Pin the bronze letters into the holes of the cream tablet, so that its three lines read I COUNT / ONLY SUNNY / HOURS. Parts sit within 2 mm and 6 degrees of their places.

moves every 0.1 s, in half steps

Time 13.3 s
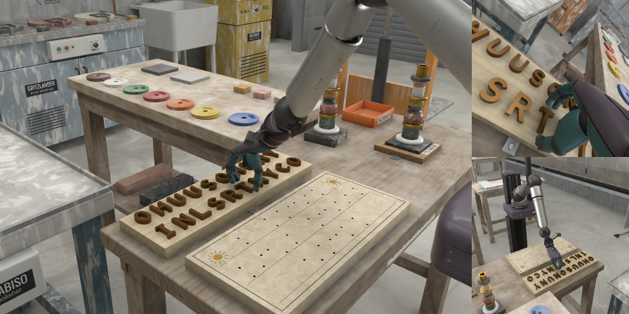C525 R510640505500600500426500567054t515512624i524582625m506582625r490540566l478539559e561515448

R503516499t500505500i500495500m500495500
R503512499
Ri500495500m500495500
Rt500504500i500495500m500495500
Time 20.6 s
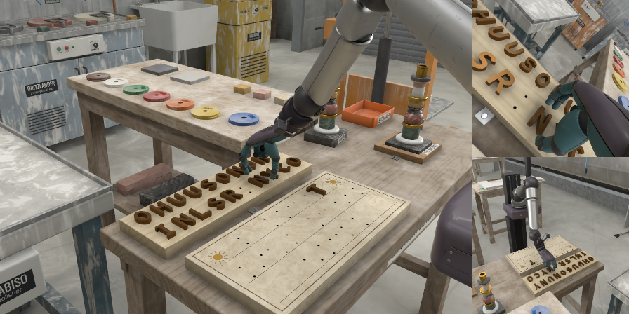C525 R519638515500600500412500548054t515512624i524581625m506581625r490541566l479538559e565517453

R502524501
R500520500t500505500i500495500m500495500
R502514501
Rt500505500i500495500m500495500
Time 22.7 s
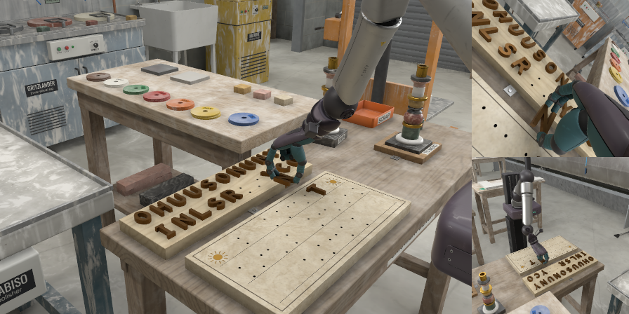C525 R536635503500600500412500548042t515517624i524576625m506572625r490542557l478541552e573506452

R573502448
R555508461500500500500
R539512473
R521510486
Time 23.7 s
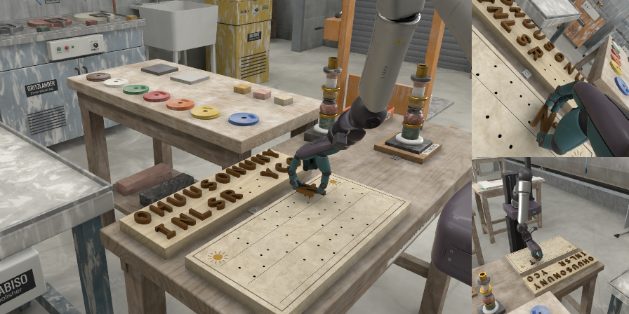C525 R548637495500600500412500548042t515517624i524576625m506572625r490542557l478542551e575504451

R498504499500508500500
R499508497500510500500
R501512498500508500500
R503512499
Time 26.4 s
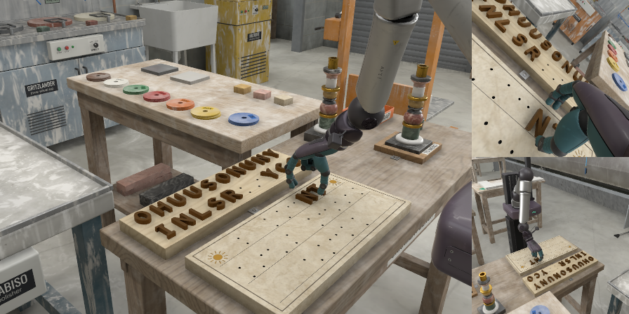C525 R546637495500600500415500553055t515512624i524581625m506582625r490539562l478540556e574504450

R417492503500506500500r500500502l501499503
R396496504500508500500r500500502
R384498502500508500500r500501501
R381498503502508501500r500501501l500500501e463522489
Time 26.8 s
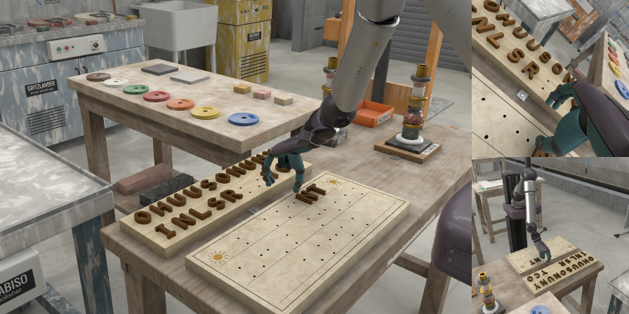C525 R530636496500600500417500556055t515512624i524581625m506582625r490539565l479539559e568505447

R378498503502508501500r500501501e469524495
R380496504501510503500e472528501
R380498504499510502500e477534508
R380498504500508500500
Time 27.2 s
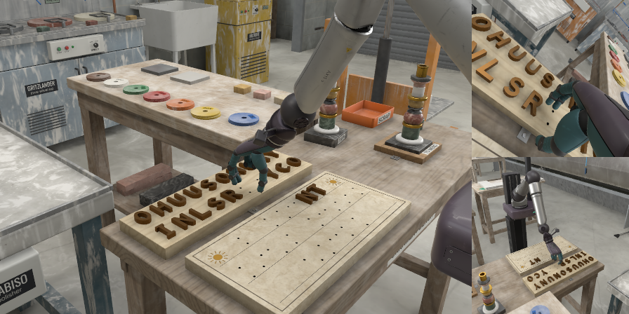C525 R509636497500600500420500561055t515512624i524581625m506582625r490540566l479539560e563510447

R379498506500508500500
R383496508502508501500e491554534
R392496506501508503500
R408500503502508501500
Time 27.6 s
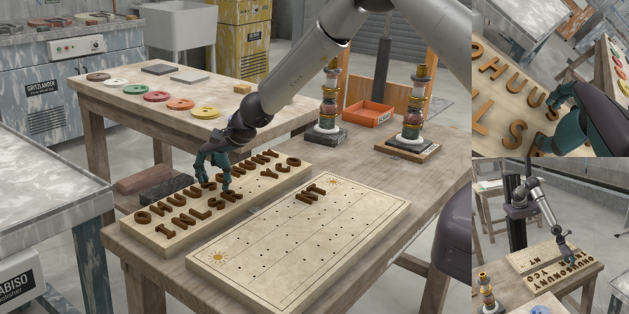C525 R488636498500600500423500564055t515512624i524581625m506582625r490540566l479539560e562518452

R431504502
R454508501500504500500
R478508499
hold
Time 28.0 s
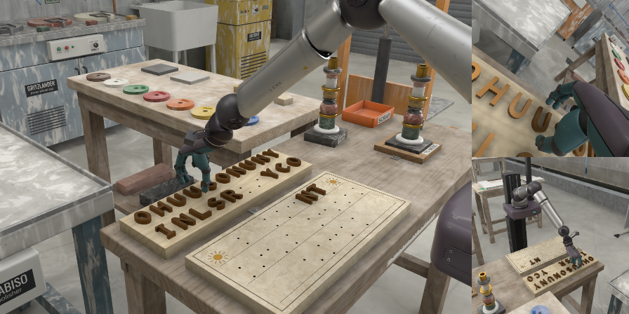C525 R478637498501600500425501566055t515512624i524581625m506582625r490540566l479539560e559525454

R500500500
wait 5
R502498501
hold
hold
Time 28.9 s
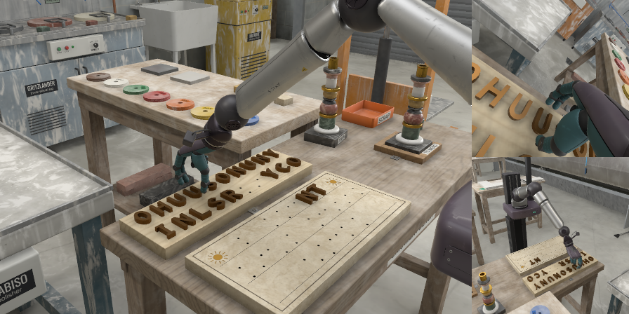C525 R478637499500600500425500566055t515512624i524581625m506582625r490540566l479539560e559526454

hold
R503508499
R503518499
R503524499
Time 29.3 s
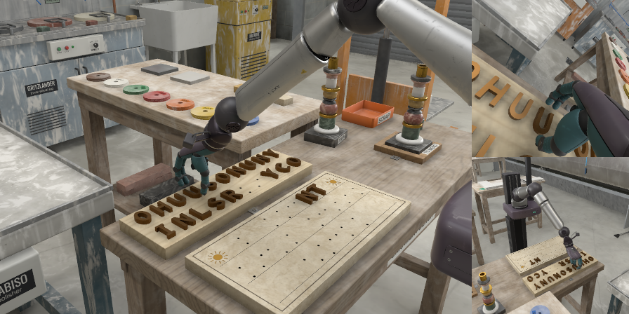C525 R478639499500600500425500566055t515512624i524581625m506582625r490540566l479539560e559526454

R503522499t500505500i500495500m500495500
R503514499
R502506501t500505500i500495500m500495500
Rt500504500i500495500m500495500
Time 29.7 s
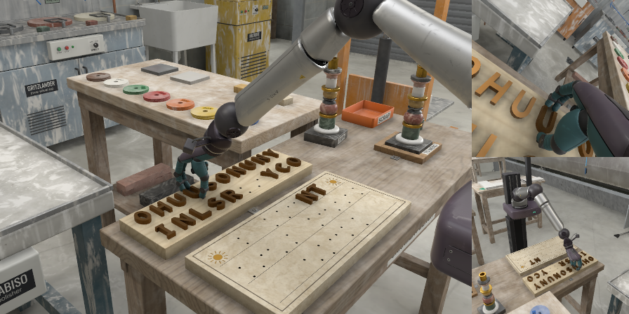C525 R478642499500600500425500566045t515517624i524576625m506577625r490540566l479539560e558529454

Rt500504500i500495500m500495500
Rt500499500i499500500m500495500
Rt500503500i499499500m500499500
Rt501508499i499497499m500498499r500500498l500501498
R504498497t501513498i500494499m500496498r500500497l501500497
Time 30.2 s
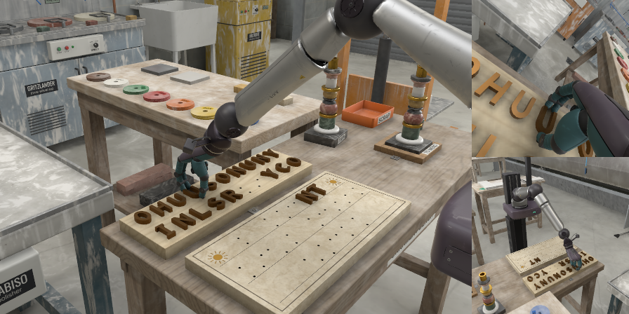C525 R478642499500600500425500566043t515517625i523574625m506574625r490540566l478539559e558529454

R504486497r500500497l501501497
R503470499t501512498i500494499m500494499r500500497l501501497
R504460500r500500497
R513462498r500500497l500500498e508472493
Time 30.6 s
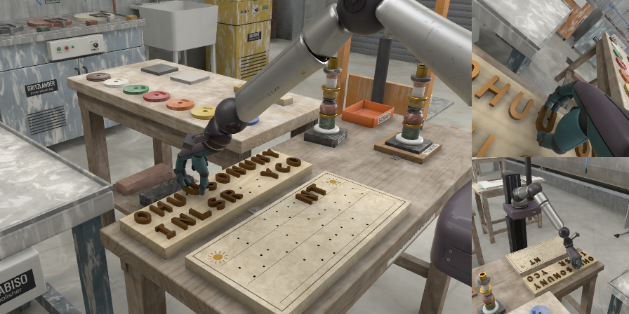C525 R478638499500600500425500566041t515518624i524574625m506574625r490540561l479540555e559526454

R533472493r500500497l500500498e507460483
R557480487e503450472
R587490481r500501497l500501498e495438454
R611496475e476438426
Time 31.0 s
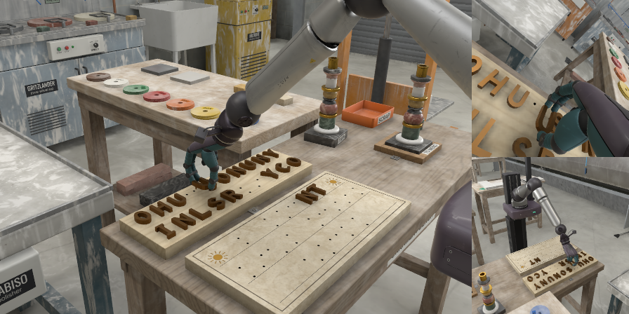C525 R486635497500600500425500566041t515518624i524574625m506574625r490540558l479541553e560518449

R625500473e460446409
R629500471r499501499l500501499e461460411
R629498474e473470431
R630496476e489476453
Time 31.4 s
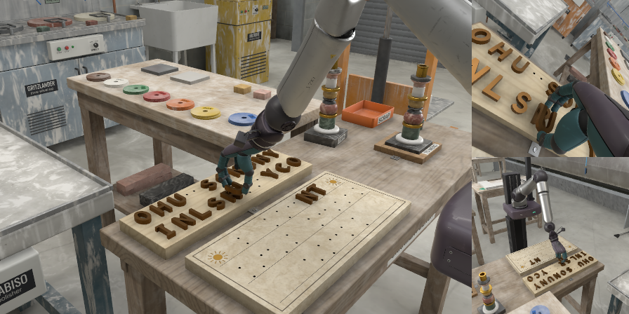C525 R507635492500600500425500566041t515518624i524574625m506574625r490542557l478542552e553510434

R630498476r500501499l500500499e497478471
R629498475e504482484
R617500476e507486495
R602502479e508492502
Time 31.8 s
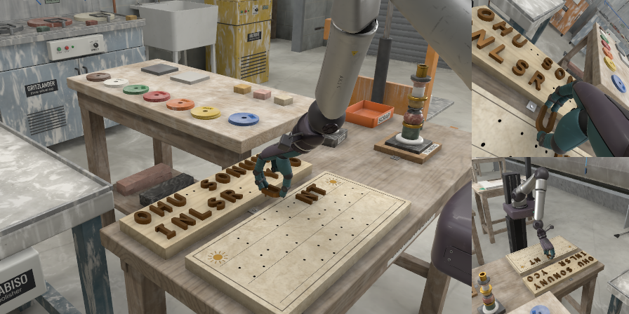C525 R528635488500600500425500566041t515518624i524574625m506574625r490542556l478542551e553506430

R576508484e505502507
R551512489e500508509
R529510493e498508508
Re497506505
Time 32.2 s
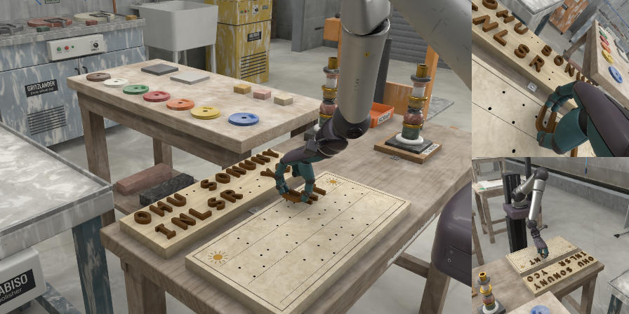C525 R538636486500600500425500566041t515518624i524574625m506574625r490542556l478542551e553507431

hold
hold
hold
R503500499
R504502500
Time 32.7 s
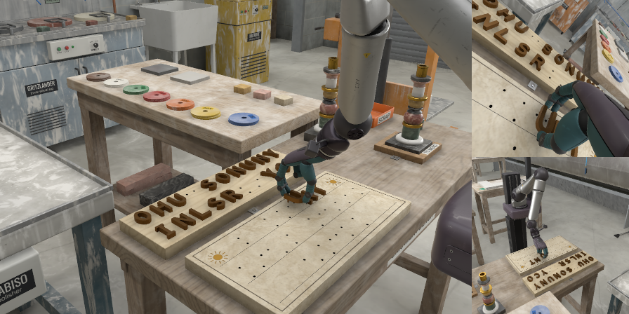C525 R539637486500600500425500566041t515518624i524574625m506574625r490542556l478542551e553507431

R504506500
R504508502
R502510501
R502512501
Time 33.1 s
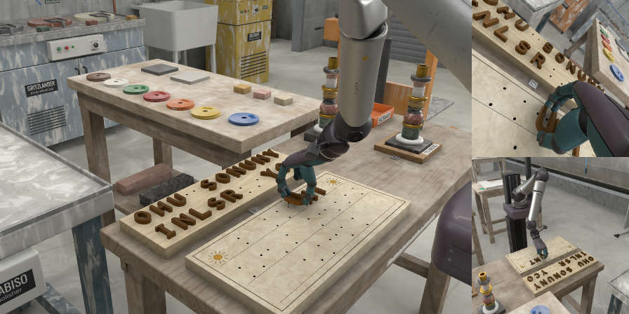C525 R539638486500600500425500566041t515518624i524574625m506574625r490542556l478542551e552508432

R503512499
R503514499
R503512499
R503512499
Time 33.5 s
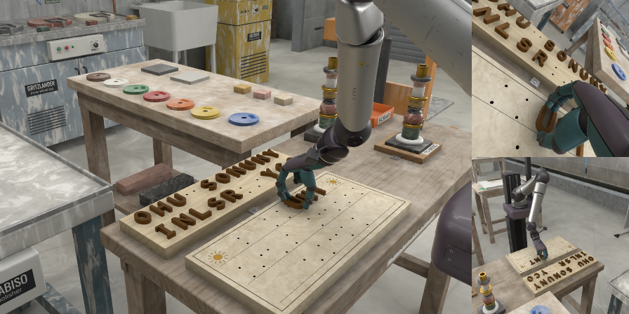C525 R539641486500600500425500566041t515518624i524574625m506574625r490542556l478542551e551511432

R503510499
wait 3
Rt501506499i499497499m500497499
R502500501t500501500i500500501m500499500
Rt500498500i500502500m500502500
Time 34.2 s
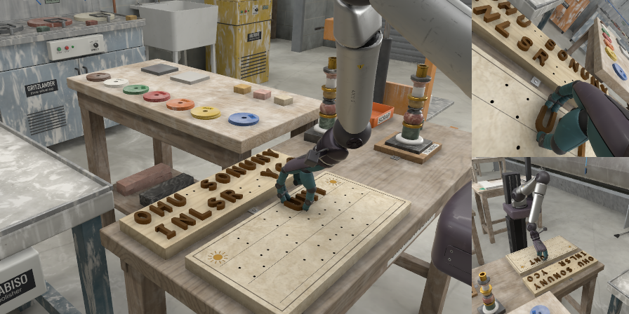C525 R539642486500600500425500566042t515517624i524574625m506574625r490542556l478542551e550512432

R503498499t500496500i500504500m500505500
R503484499t500495500i500507500m500508500r500499502l500499501
R501470498t500495500i500507500m500508500r500497503l501497503
R499466502t500498500i500503500m500503500r500498506l500499504
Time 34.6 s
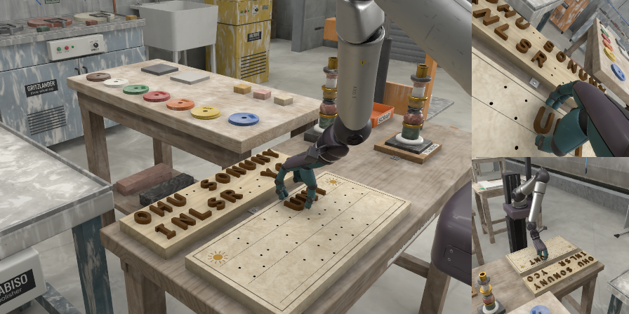C525 R539639486500600500425500566055t515512624i524582625m506582625r490540558l478540553e551510432

R494472506r500499504l501499503
R476482519r500500503l501500505e515486506
R453488534r500500502e513496514
R426492554r500500502l500500504e512506524
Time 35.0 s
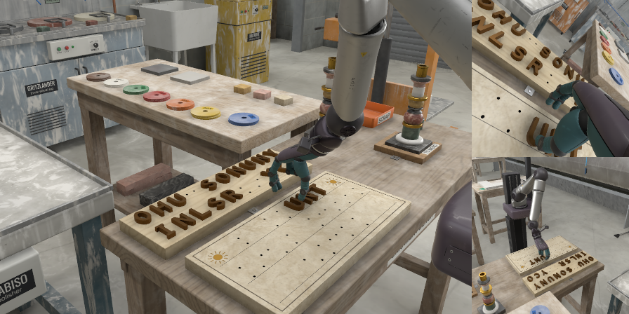C525 R534636490500600500425500566055t515512624i524581625m506582625r490540563l479539558e553507432

R407496568r500500502l500500502e513516536
R396498576r500500502e517524550
R393498579r500500502e525530563
R397496579e521538563
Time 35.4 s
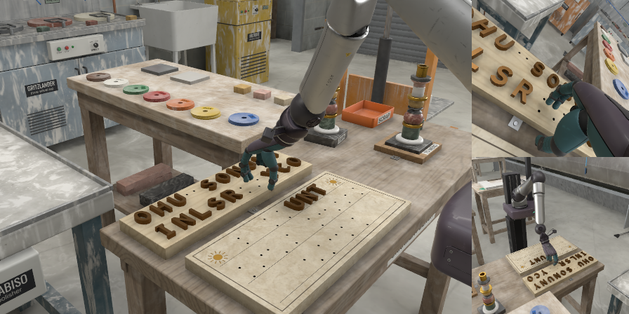C525 R516636502501600499425501566055t515512624i524581625m506582625r490540565l479539559e556510440

R400494578e495552540
R407496573e467562512
R414498563e445572489
R434504547e448568486
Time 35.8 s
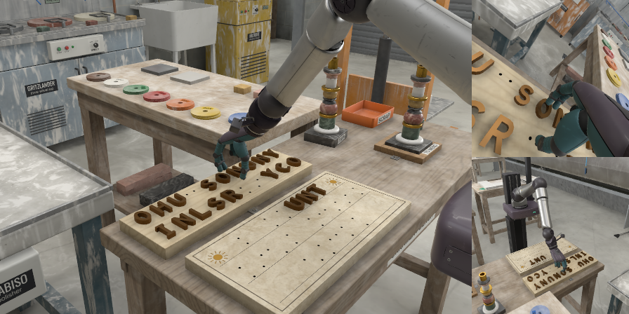C525 R500636515500600500425500566055t515512624i524581625m506582625r490540566l479539560e553520444

R454508532e462558491
R477508517e480536496
R489504508e491520500
Re497508501
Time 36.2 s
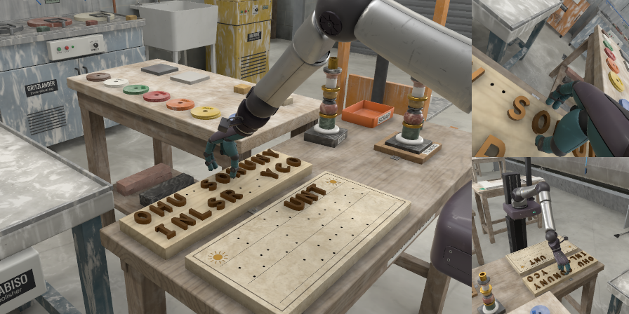C525 R495637518500600500425500566055t515512624i524581625m506582625r490540566l479539560e548527442

hold
hold
R504510500
R504518500
R504524500501502503500
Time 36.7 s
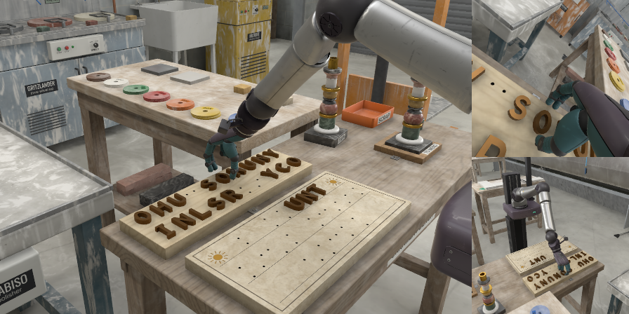C525 R495639518500600500425500566055t515512624i524581625m506582625r490540566l479539560e548528443

R503520499t500505500i500495500m500495500
R503514499
R503508499500500500500t500505500i500495500m500495500
Rt500504500i500495500m500495500
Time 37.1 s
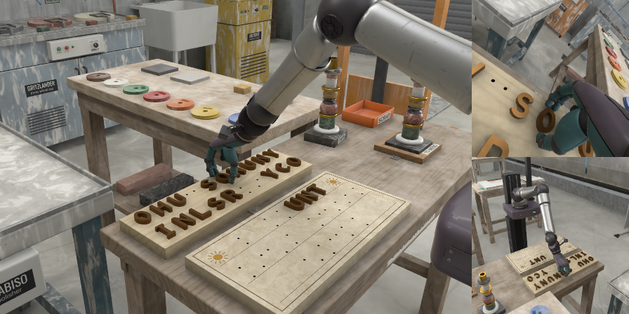C525 R495642518499600500426499567046t515516624i524577625m506577625r490540566l479539560e549530445

Rt500504500i500495500m500495500
Ri500495500m500495500
Rt500505500i500495500m500495500
Rt500502500i500499500m500499500
R503500499t500507499i500499499m500499499r500501499l500500499
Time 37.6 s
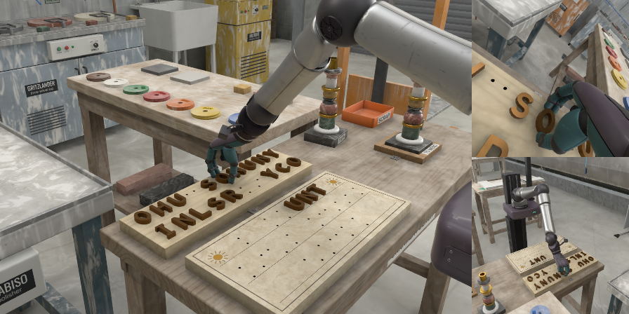C525 R495642518500600500426500567041t516517625i524572626m506572625r490540566l479539559e549530445

R503486499t500512498i499497499m500497499r500500497l500500497
R504472497t500513498i499495499m500495499l501500497
R504460497i499493499m500494498r500500497e496478482
R509462491m500493498r500500497l501501498
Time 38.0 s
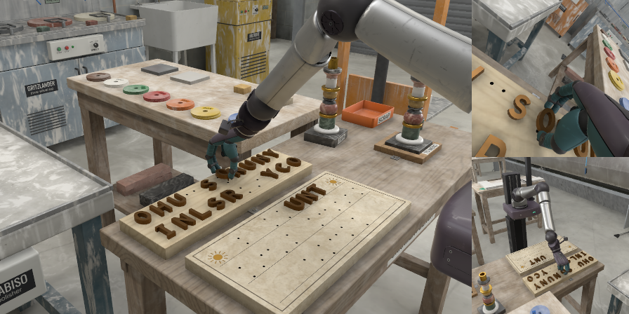C525 R496638518499600500426499567039t515519624i524572625m506572625r490540562l479539556e549528444

R525472475l501500498
R541482456t501512498r500500497l500500498
R552490444
R555494439r500501497l500500498e562440524
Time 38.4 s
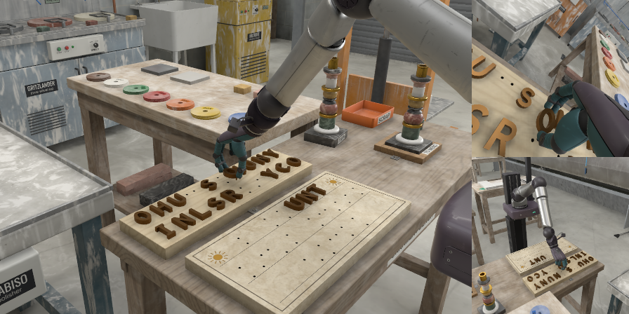C525 R502635511499600500426499567038t515519624i524572625m506572625r490540559l479540554e554519444

R557498435e538450502
R566502422l500501498e492460455
R578502408
R586500401r500501499
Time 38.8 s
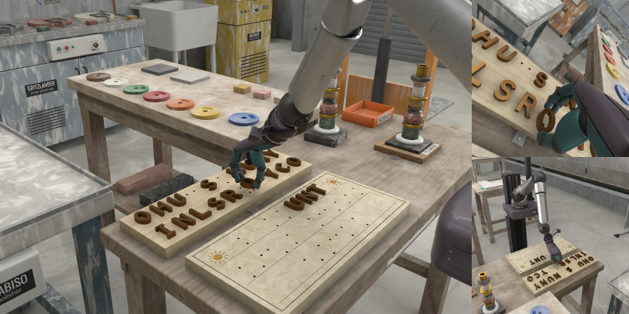C525 R513635497499600500425500567038t515519624i524572625m506572625r490541557l478541552e555511438

R591496401
R585498407r499501499l500501499
R578500417e483484443
R560506434e487494464
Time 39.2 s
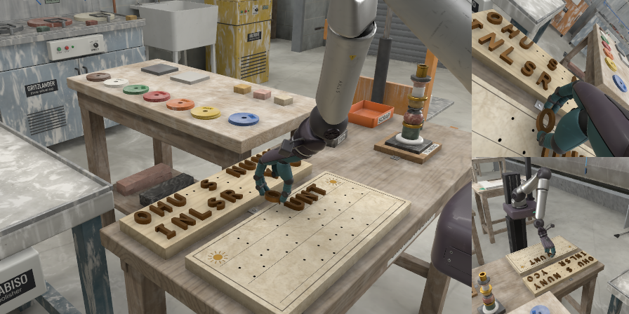C525 R527635482499600500426499567038t515519624i524572625m506572625r490542556l478542551e549507424

R544510455t502512498r500501499
R526510473
R514508487
hold
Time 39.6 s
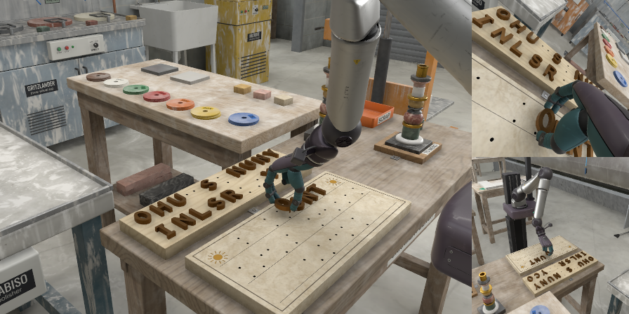C525 R531637477499600500426499567038t516518624i524572625m506572625r490543556l478542551e547507421

hold
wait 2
R502500501500498500500
R502504501
R502508501
